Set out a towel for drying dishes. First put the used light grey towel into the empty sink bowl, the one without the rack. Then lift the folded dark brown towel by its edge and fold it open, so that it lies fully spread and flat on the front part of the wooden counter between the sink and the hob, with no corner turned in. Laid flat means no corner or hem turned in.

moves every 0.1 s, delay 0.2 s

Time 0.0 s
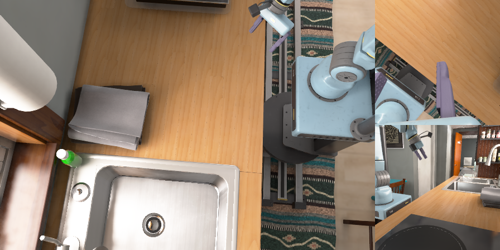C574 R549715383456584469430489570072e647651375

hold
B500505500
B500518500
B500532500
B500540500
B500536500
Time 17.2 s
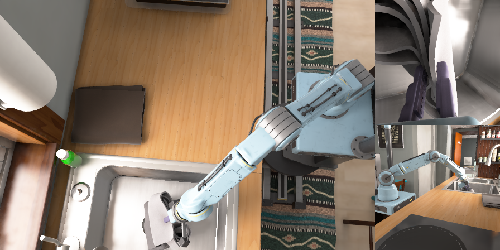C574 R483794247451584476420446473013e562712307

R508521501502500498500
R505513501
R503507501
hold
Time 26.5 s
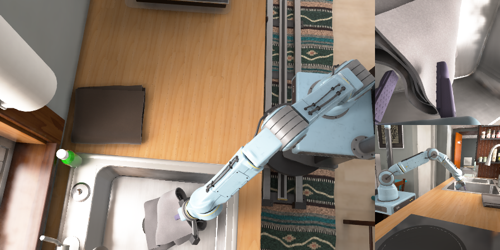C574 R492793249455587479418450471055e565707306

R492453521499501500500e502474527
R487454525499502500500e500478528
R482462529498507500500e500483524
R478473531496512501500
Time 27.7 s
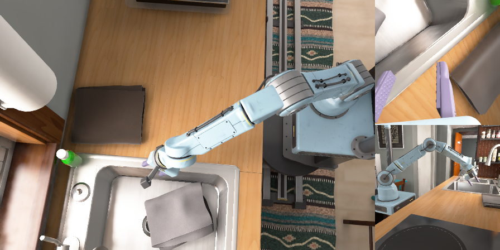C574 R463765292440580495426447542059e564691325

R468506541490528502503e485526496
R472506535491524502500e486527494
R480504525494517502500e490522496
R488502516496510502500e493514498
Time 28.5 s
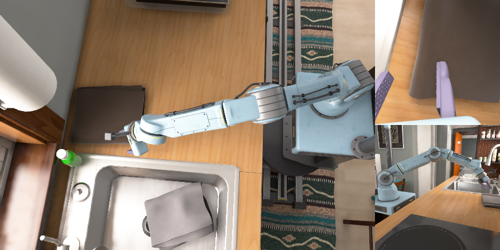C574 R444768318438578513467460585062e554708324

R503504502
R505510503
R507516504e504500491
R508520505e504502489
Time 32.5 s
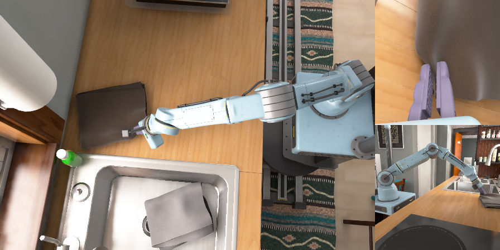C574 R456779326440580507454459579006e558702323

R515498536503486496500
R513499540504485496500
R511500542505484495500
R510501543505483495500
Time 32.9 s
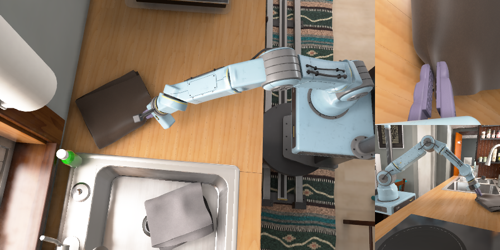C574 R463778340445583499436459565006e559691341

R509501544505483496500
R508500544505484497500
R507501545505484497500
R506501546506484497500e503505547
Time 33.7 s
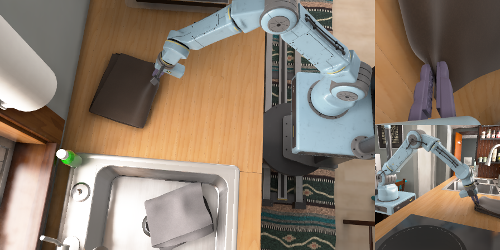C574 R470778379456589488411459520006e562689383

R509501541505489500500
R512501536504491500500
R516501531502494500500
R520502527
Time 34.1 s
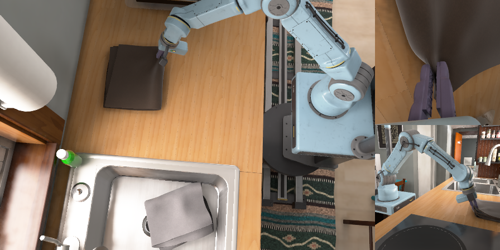C574 R474778398459590486409459500006e565692398

R524502524501499499500
R526501520
R528501519
R528502519
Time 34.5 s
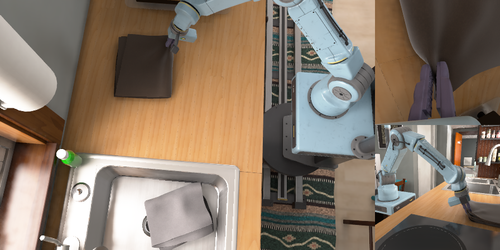C574 R483778409460590485409459495006e571690407

R528502519
R528502518
R528502519e522494515
R527502518
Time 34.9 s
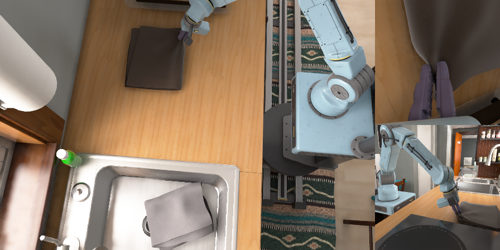C574 R495778417460590485409459495006e580686412

R525502517
R521502514
R515502510
R509502506
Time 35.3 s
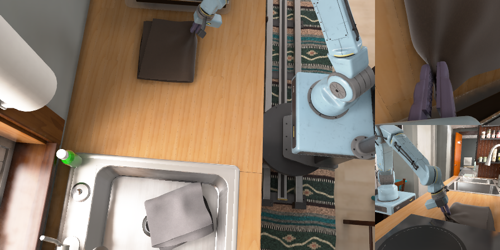C574 R506779424460590485409459495006e590684418

R504502503
hold
hold
hold
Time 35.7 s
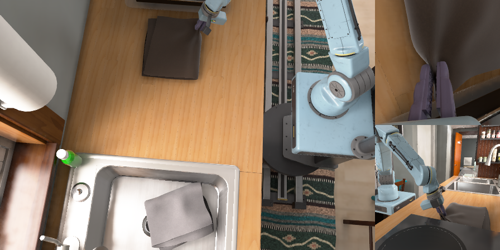C574 R510779427460590485409459495006e593683420

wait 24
R500502500500500499507
hold
R500501500501500500510
R499500500501500500504
R499499499500500500509
R499499499
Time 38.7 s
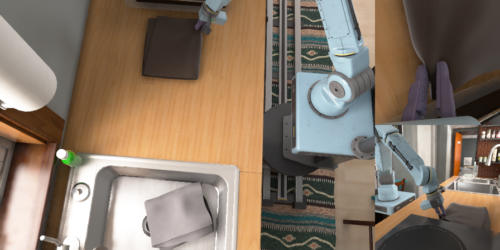C574 R510779427460590485409459495015e593683420

R500497500500500500522
R500495500
R501490499
R503480498
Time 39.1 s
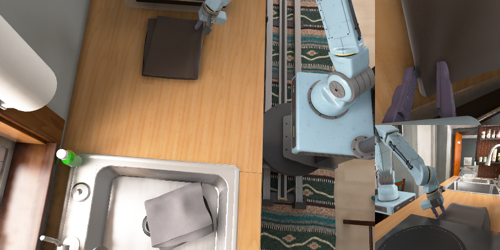C574 R510778427460590485409459495033e594683420

R501474494502498499503
R492479484506494497500
R480489472510489495503
R471498462513485494500
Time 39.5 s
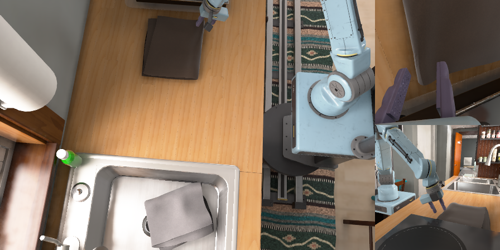C574 R511770426461591486409460493038e596678416

R465502457515483493504
R462504455516482492500e459510462
R461504454516482493503e460514462
R462504455516483493500e461518460
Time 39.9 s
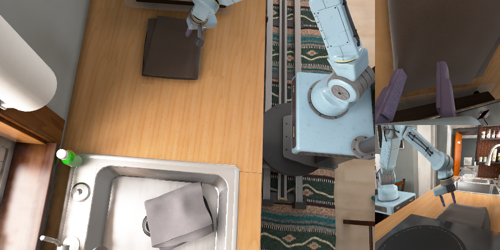C574 R499768411471596496410471467045e583677402

R462503454517482493504
R461503454517482493500
R463503457515483493500
R468504462513485494500
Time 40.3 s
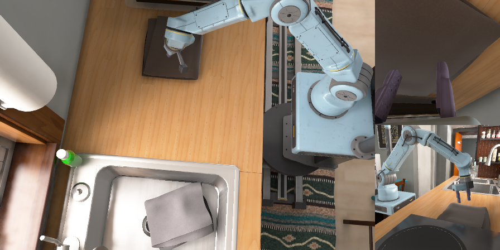C574 R482770391481597513421493439052e565685384

R474503469511488496503
R483501479508492497500
R490501489504495498500
hold
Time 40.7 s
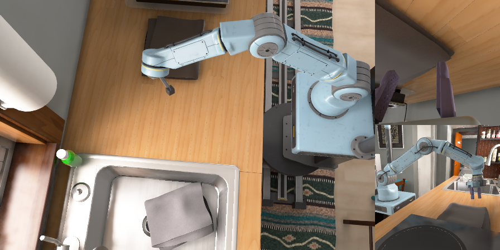C574 R467771374485595529437514423055e552698368

R499500500
hold
hold
R498502502
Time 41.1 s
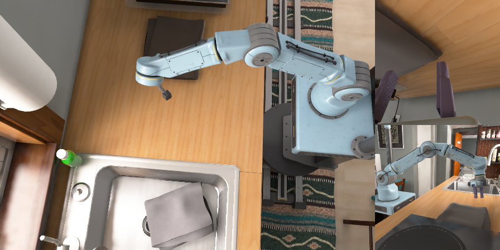C574 R465771371486594532441518421055e550701364

R495504504
R490508509501500500500
R486512512
R484515514
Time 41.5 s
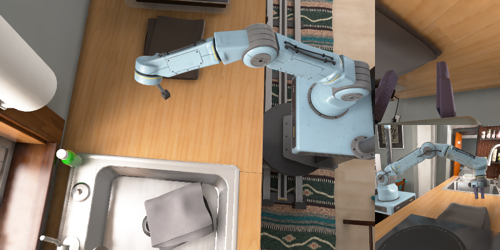C574 R463772373486594532441518421055e549702365

R485516514
R489516509
R494516504
R498512501
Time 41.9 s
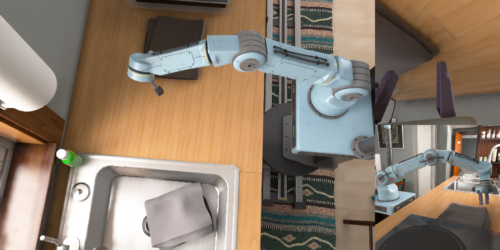C574 R457779379486594532441518421055e544713366

R500508501500500500489
R503503503
R505500505500500500479
R506498507
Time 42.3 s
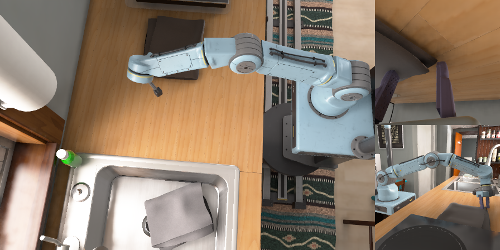C574 R456784380486594532441518421050e543717367

R505499507500500500487
R505498508
R506498508499500500484
R505499507
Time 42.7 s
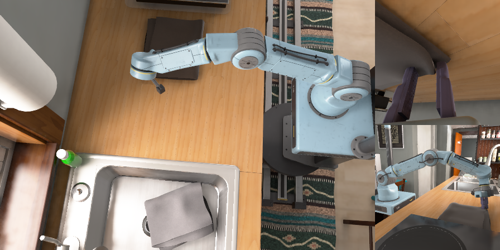C574 R458783383486593533441518421022e544713369

R505499507500500500484
R505499507
R505499507
R503499505
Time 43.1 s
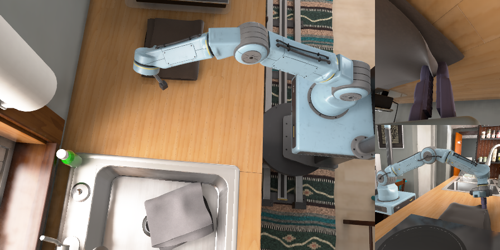C574 R461782386486594532441518421005e546710371

hold
hold
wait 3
R503498500499501501500
R507494499498501502500e507488508
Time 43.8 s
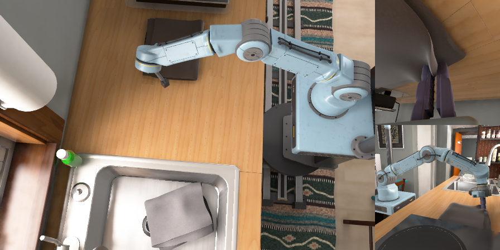C574 R462782387486594532441518421004e547708372

R512487498496502503500
R517482497493503504500
R523477495491505505500
R526475496490507505500
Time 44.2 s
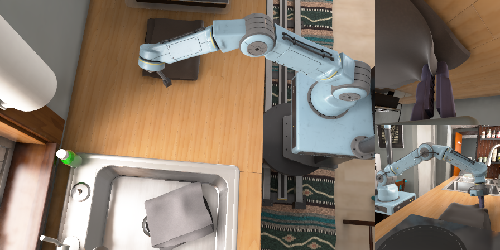C574 R465779387484594529439514422004e550703375

R528476495489510506500
R529479495489513507500
R531482495488517508500
R532483495488520509500
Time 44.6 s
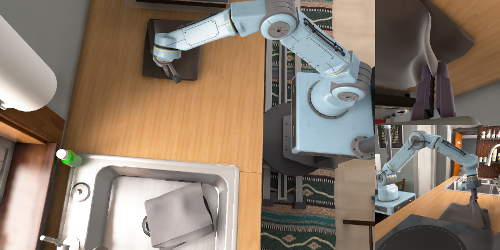C574 R476768385478596518430497428004e562687380

R532485495488522509500
R533486495488524508500
R534489496488525506500
R534492496489525504500
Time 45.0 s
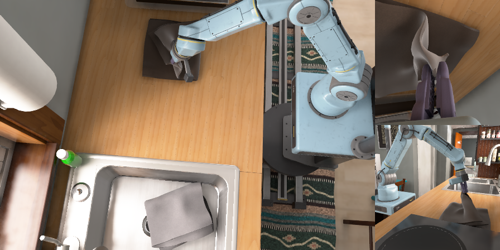C574 R490761382468594509415476454004e577673380

R535496496490526501500
R537499496490526499500
R538502496491526496500
R539505496491526494500e517490493
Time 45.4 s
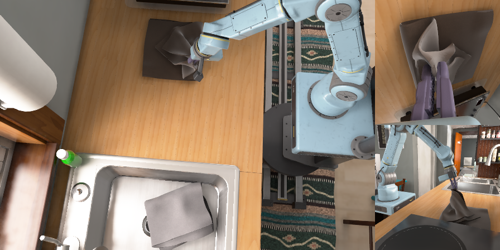C574 R505757380465593507406466494004e590664375

R537507495491525493500e515492496
R537508496492524494500
R535511495493520494500
R534513496494517495500
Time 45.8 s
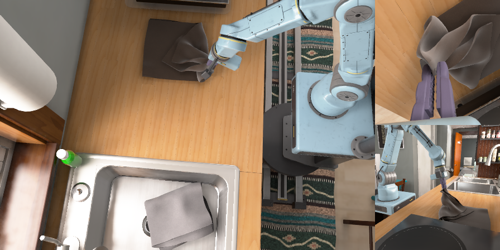C574 R522759378474596506410474535004e599659371

R531516497496514495500
R530518496497512496500
R529520496498510497500
R528521497498508497500
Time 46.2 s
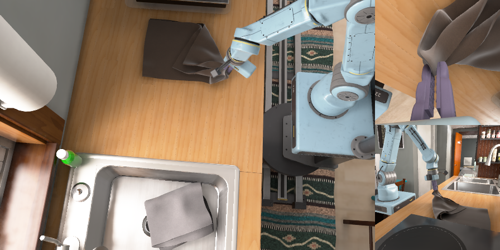C574 R537765376483599504421484560004e603657369

R527521496498507496500
R527521497498507496500
R525519497498507497500
R521516497499506498500
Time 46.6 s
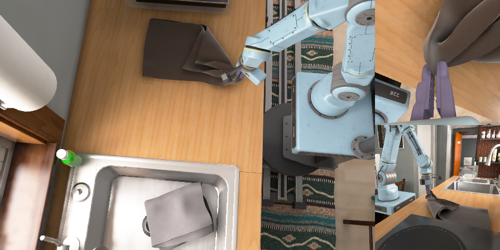C574 R549774375488599503429490570004e603657368

R515512498499504498500
R509507499499502498500
R505503499499501499500
R502502499
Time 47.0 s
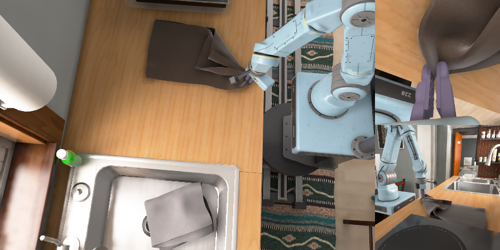C574 R558781373492600502435493576004e600658368

hold
hold
hold
hold
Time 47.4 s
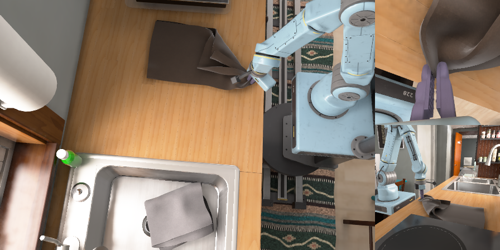C574 R560782373492600501436494576004e600658368

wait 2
R500501500500500500508
hold
R500500500500500499510
R500499500500500499506
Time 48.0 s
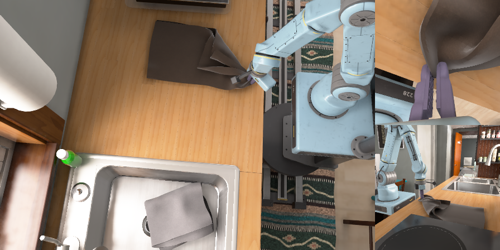C574 R560782373492600501436494576005e600658368

R500499500500500500510
R500499500
R499498500500500500522
R499497500
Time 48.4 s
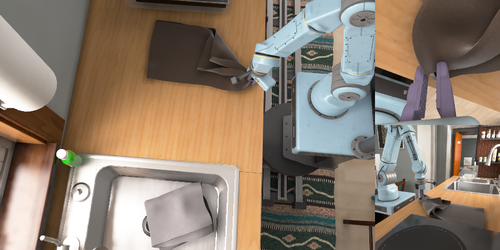C574 R560782373493600501436494576016e600658368

R500497500
R500488500
R500476500
R496473501501495500500
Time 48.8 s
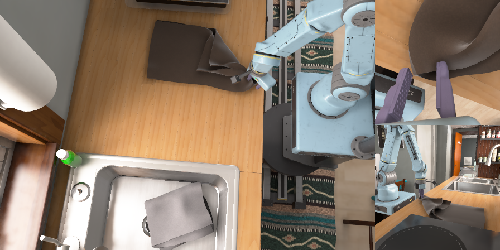C574 R560780373493600501436494576034e601657368

R489477503502488499504
R482485505503481497500
R476491507504474496505e488504508
R472494508505470495500e481507510
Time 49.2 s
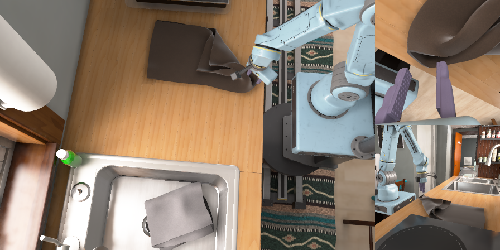C574 R556769374493600503427493568038e610654367

R471495509505469495500
R471495508505469496500
R471495508505469496505
R472495508505469495500
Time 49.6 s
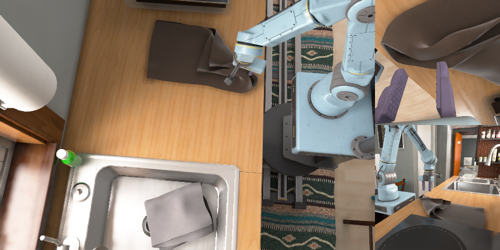C574 R544766378498600508404496527041e604657370

R472495508505469496500
R474496508505472496500
R477496507505476497500
R483497504503482498500
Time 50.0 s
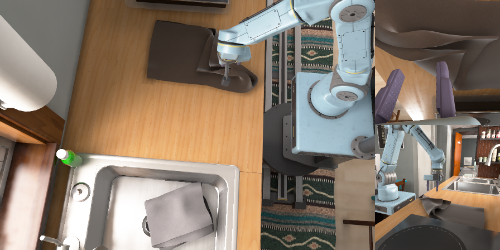C574 R532764382500599514402503481046e595661373

R490498502502489499503
R495499502501495499500
R498500500500498500500
hold
